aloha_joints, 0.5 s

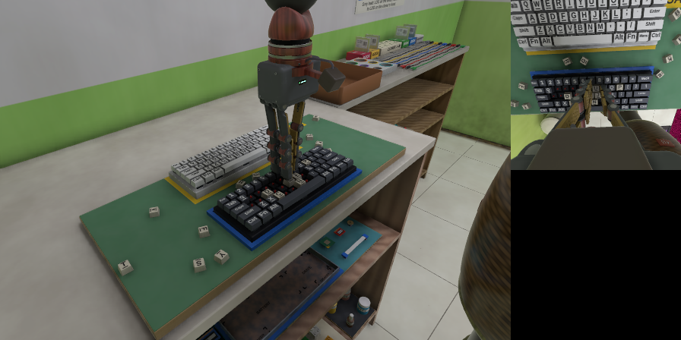R joints -38 14 36 101 0 29 28, 419 304 73, 0 0 -100, 17 -99 0, 17. Torso joints 257. Camera 45 595 364, 72 -43 -54, -53 -85 -3
[-0.662, 0.246, 0.634, 1.759, 0.000, 0.499, 0.489, 0.13, 0.257]

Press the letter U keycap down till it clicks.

[-0.662, 0.248, 0.634, 1.758, 0.000, 0.500, 0.489, 0.00, 0.257]
